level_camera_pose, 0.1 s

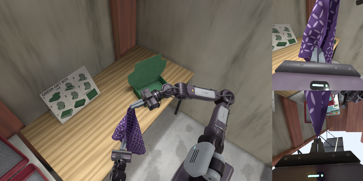R -8 769 526, -90 12 -42, 43 0 -90, 2. L -58 1020 445, 11 14 98, 99 0 -11, 2. Base. Camera 2073, 1 77 64, 100 -1 0
R498692382410512458543500410002 L486755361511514598599500489002 B500500500

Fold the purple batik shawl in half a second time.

R500693382411515458543499410000 L483753357512516598599500488002
